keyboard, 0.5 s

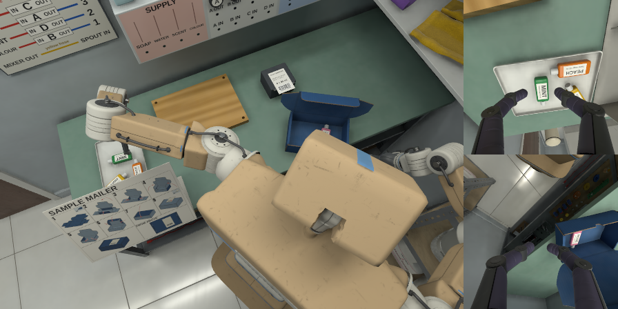R 471 1017 371, -7 94 34, -91 -20 35, 20, tips 0 -19 146, 0 18 146. L -463 1072 482, -16 98 -9, 24 -5 -97, 44, tips 0 31 146, 0 -30 146. Base. Camera 1173, -4 93 38, 100 4 0

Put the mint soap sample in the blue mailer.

R> x1 L> a43 f5 s16 i2 q3 j2 x1
